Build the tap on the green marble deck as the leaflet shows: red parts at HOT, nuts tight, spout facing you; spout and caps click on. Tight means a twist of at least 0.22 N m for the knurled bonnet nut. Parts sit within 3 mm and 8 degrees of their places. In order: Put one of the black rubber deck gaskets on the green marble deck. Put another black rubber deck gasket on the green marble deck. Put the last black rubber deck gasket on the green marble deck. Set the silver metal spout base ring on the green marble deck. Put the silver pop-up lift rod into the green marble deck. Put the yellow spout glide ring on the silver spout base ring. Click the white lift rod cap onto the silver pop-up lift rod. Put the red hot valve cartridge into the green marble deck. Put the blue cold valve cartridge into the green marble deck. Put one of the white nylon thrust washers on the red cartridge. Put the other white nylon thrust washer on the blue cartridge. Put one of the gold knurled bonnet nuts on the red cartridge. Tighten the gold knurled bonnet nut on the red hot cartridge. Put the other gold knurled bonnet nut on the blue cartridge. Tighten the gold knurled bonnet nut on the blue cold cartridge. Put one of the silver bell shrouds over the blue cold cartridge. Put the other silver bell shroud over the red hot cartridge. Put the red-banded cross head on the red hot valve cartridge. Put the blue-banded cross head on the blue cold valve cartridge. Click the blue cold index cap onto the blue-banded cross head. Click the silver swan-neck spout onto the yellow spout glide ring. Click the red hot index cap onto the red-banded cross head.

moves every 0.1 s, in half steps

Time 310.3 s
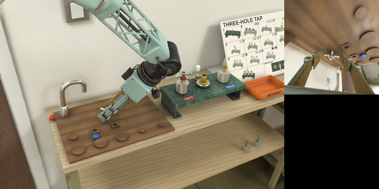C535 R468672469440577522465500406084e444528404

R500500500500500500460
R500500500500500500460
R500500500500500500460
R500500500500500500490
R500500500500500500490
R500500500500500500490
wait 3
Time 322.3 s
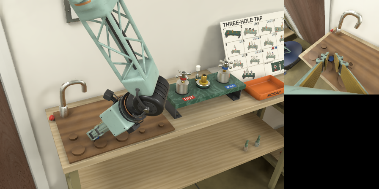C535 R459672436445574539558500581022e449508380

hold
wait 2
R500492500
R503484502
R513468505500506500500
R527458513500512500500
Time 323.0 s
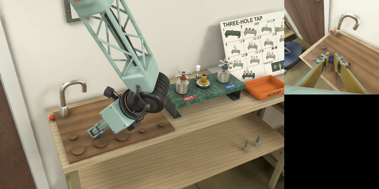C535 R460668437446574540559500580022e448505379

R544446524500518500500
R560442535502524501500
R571440542502530501500
R575442542503532499500
R578442541503534499500
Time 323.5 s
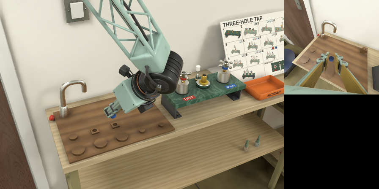C535 R476653446456575550576501566022e445497376

R578442541503536499500
R579442544504536498500
R579440544504534498500
R580440542502534497500
R580444542501536498500
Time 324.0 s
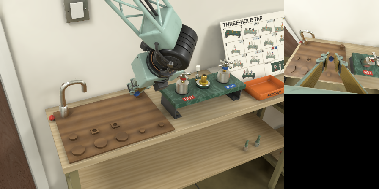C535 R497637457472575561592502540022e442491375

R580450545502536497500
R582458546502536497500
R588472547502536497500
R592486549502536497500
R592496552503536495500
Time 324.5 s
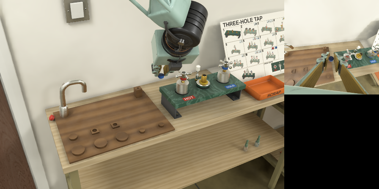C535 R517628468489575565599502514022e441491377

R592498552503536495500
R595500551503536495500
R597502552503538495500
R594502553503538495500
R594500553502538492500
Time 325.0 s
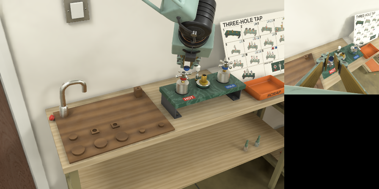C535 R544627483511575565598503481022e444502385

R596502554501536494500
R596500554501536494500
R596500554501536494500
R596498554502538492500
R591498554502536492500
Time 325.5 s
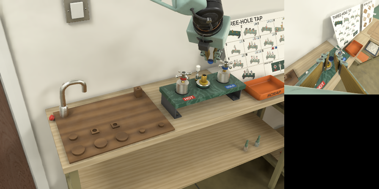C535 R569627496529576558588502452022e447521395

R583498551502532492500
R570502543505526491500
R554510534505520491500
R533514522504514493500
R516512512
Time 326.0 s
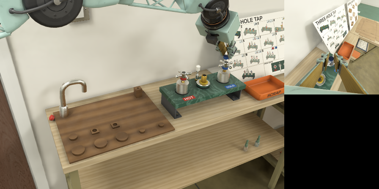C535 R585628506542575551576501435022e449544404

R507508504
hold
hold
hold
hold
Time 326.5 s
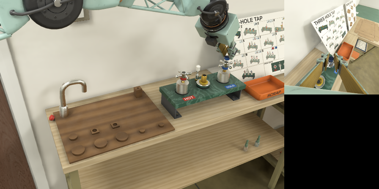C535 R585629506544574551576500435022e449544404

R500504500
R500508500
R502512501
R502512501
R500512500
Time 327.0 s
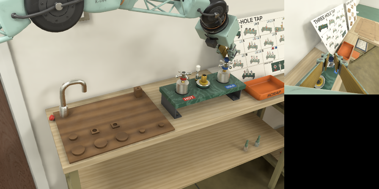C535 R586631506544574551576500435022e449546404

R498510499
R500506500
hold
hold
hold
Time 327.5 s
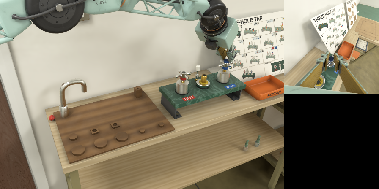C535 R585633506544574551576500435022e449547404

hold
hold
R500498500
hold
hold
hold
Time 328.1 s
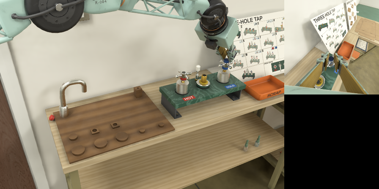C535 R585632506544574551576500435022e449546404

R500502500
R500504500
hold
R500504500
hold
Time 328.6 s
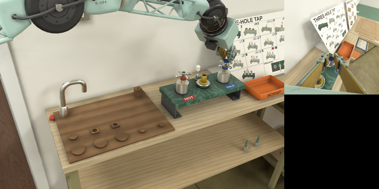C535 R585633506544574551576500435022e449546404

hold
hold
R502504501
R502508501
R502512504
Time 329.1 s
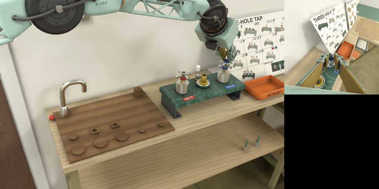C535 R585633506544574551576500435022e449547404

R502514504
hold
R502514501
hold
hold
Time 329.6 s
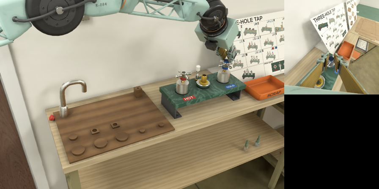C535 R586633507544574551576500435022e449548404

R502510501
R500506500
R500500500
R498492499
R498488499
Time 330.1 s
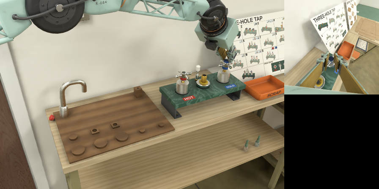C535 R585633507544574551576500435022e449547404

R500486500
hold
hold
hold
R498502499
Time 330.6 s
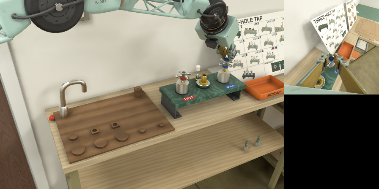C535 R585631507544574551576500435022e449546404

R498506499
R500508500
R500508500500500500511
R500506500
hold
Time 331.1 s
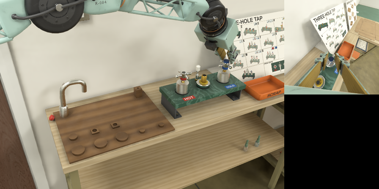C535 R585633507544574551576500434031e449546404

hold
R499500497
R496494495498498499500
R491488492496496500500
R478480487491488499500
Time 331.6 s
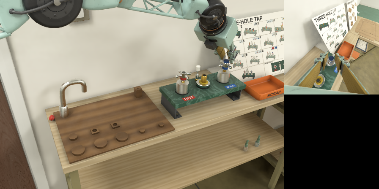C535 R584632505543575550577498436033e449543404

R463474480488478497503
R441472474480464495500
R426478473475450492500
R417486475475442492500
R413490474476438490500
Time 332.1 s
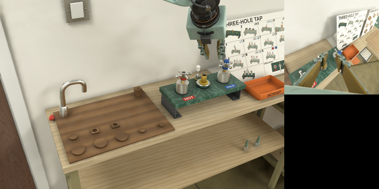C535 R567626499531580551594481473036e445521400

R413492474477436491500
R412496476480436491500
R413500474483436490500
R412504476487434487500
R413504474489436487500
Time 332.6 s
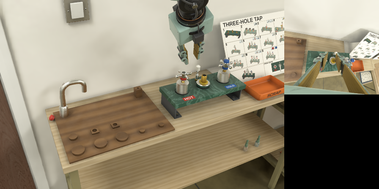C535 R544626491515584552588465532036e439504395

R414508473489438487500
R416508474492438486500
R416510476495438485500
R416510474496438484500
R416508474498438483500
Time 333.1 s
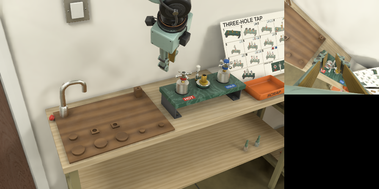C535 R521628484503585553550453573036e434491391

R416508474498440483500
R416510474500440484500
R413510474503440483500
R417510475504440481500
R416510474506440482500
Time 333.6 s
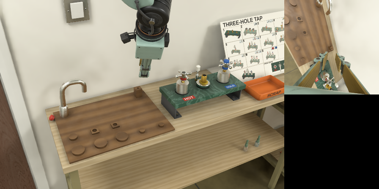C535 R499630476492584554496446584036e429482388

R416508474507442481500
R418508473509442480500
R416510474509442480500
R418510473509442480500
R416508474512444479500
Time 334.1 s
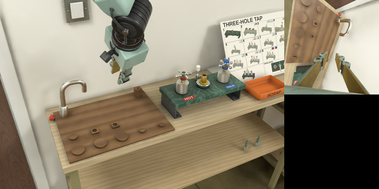C535 R476632469483582555444446563036e425474385

R417510475512446479500
R419512476512446479500
R422516479510448478500
R422522482511450477500
R422524487510450476500
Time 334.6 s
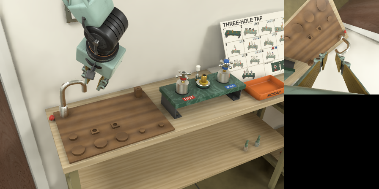C535 R455637462476580555412458523036e421469384

R426526487507452476500
R427526490507454476500
R428528488507454476500
R430528489507454476500
R434530494507454476500
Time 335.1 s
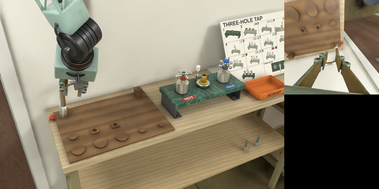C535 R436644460474582551404482480036e416468389

R445532498505460480500
R460530504504468486500
R475526506501478491500
R489516507501486494500
R497508505
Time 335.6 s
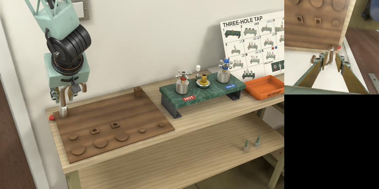C535 R428650461472584548409494458036e415470395

R499504502500498500500
hold
hold
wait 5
R497510505
R494520510
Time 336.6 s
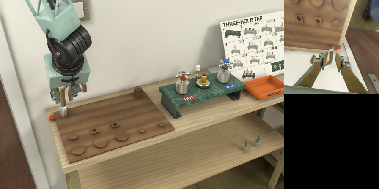C535 R428651461472584547409493458036e415471395

R489534519
R486540524501502498500
R486540524
R490534517
R494520510
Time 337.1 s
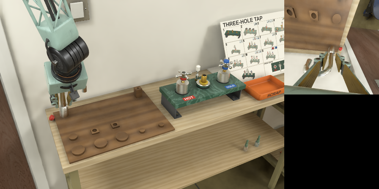C535 R425661467472584547409494458036e417479403

R497510505
R499502502
hold
R500500500
R500500500500500500474
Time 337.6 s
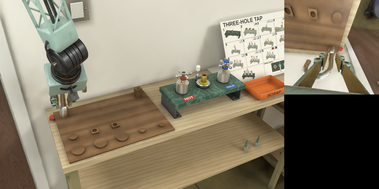C535 R424662467473584548409494459036e417480404

hold
hold
hold
hold
hold
R500492500
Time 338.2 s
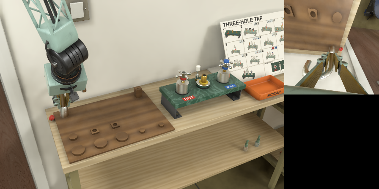C535 R424662467473584548409494459020e417480404

R500482500
R500464500
R503450502
R511436502500502500500
R523432504500506500500
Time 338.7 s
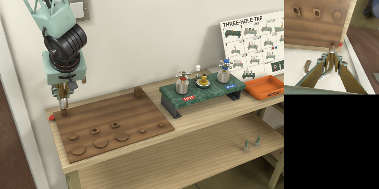C535 R425652468473584548409494460020e412472400

R543434509500514500500
R564440514500522500500
R580444517501526498500
R589446518504530498500
R595446521502534497500
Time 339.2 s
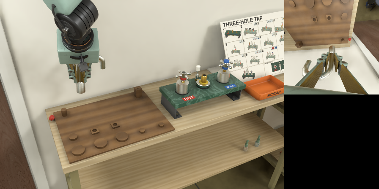C535 R445635472485584552402493482020e409463393

R596446522502536497500
R596446522501536494500
R597444520501534494500
R596448519501534494500
R597452520502536497500
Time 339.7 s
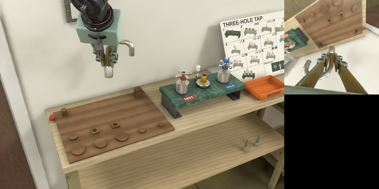C535 R471621477502584554401495513020e407459389

R600462524503536495500
R602472523501536494500
R605486522501534494500
R607492523501534494500
R609496524501536494500
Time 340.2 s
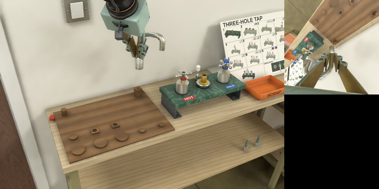C535 R499616483519585550410495543020e411463391

R604496524500534493500
R597496524501532491500
R589498522501530491500
R585498522502528492500
R581498520501528494500
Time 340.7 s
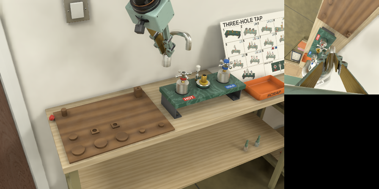C535 R524616488533585542425497566020e417474397

R581500520501526494500
R581502520499526495500
R586508520500528493500
R590514520500532493500
R590526520500532493500
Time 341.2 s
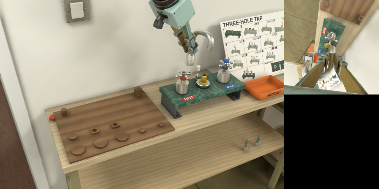C535 R546618493542585531444498583020e425489404

R585538517500530493500
R569546513501524491500
R548544510501518491500
R525534505500510493500
R508522502500504496500
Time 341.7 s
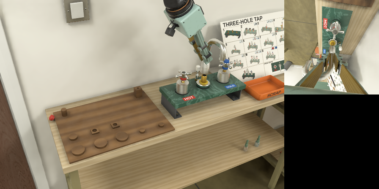C535 R560628496549584523458500591020e432510411

R502508501
hold
hold
hold
R498502499
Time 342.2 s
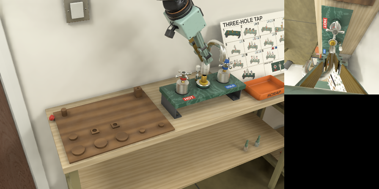C535 R560629496549584523458500591020e432510412

R498504499498500499500
R498510499
R497514501
R500516500
R500514500
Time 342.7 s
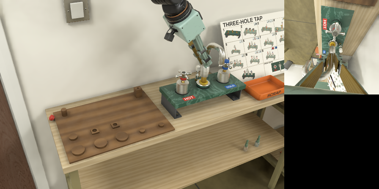C535 R560632496550584522458500591020e432511412

R500508500
R500504500
R500500500
hold
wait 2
R498508499
